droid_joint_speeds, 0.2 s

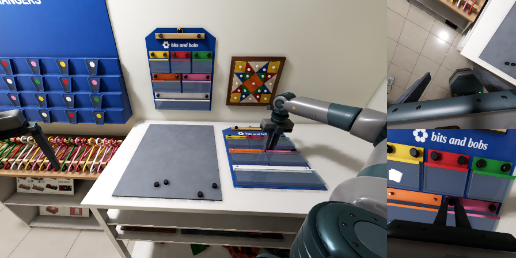R joints 86 95 -90 93 -90 85 35, 405 -715 824, 0 0 -100, -61 -80 0, 18. L joints 107 33 -90 96 106 -98 64, 607 156 1018, 0 0 -100, 0 -100 0, 128. Torso joints 596. Base. Head -35 33. Camera 127 -52 1342, 69 -48 -55, -57 -82 0

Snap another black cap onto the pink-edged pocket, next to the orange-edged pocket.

[-0.07, -0.03, -0.06, -0.04, 0.01, -0.12, -0.02, 1.00, 0.00, -0.02, 0.00, -0.02, 0.00, 0.00, 0.00, 0.00, -0.001, 0.000, 0.000, 0.00, 0.00, 0.00]
